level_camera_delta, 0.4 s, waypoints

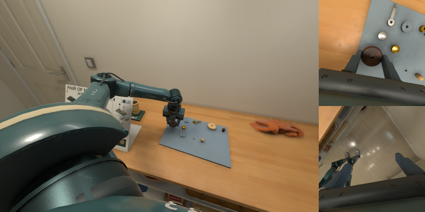R 636 187 -239, 0 100 0, 68 0 -73, 110. L 81 495 490, 5 98 17, 96 0 -28, 49. Base. Head 47 37. Camera 1440, 0 60 80, 100 0 0

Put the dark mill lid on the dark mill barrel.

R500500500 L362433556500500500494 B500500500 E500500
